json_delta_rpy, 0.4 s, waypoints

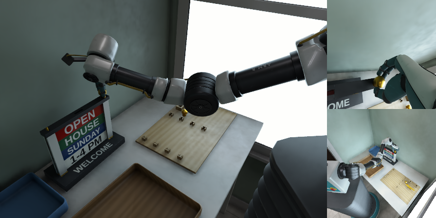R 572 -524 255, 0 0 -100, 23 -97 0, 28, tips 14 24 124, 24 68 125, 6 67 125, -10 43 56, -22 42 51. Base. Camera 438 218 698, -11 -81 -58, -99 11 3

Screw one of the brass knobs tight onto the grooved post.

{"arm": {"position": {"x": -1.0, "y": 0.1, "z": -0.7}, "rotation": {"roll": 0.2, "pitch": -0.3, "yaw": 49.8}, "grip": 0.33, "thumb": {"thumb_x": -0.1, "thumb_y": -1.8, "thumb_z": 0.1}, "index": {"index_x": 0.0, "index_y": 2.9, "index_z": 0.0}, "middle": {"middle_x": 0.0, "middle_y": 2.6, "middle_z": 0.0}, "ring": {"ring_x": 0.0, "ring_y": -2.0, "ring_z": 6.0}, "little": {"little_x": 1.0, "little_y": -2.0, "little_z": 5.0}}, "base": {"forward": 0.0, "left": 0.1, "turn_left": 0.0}}
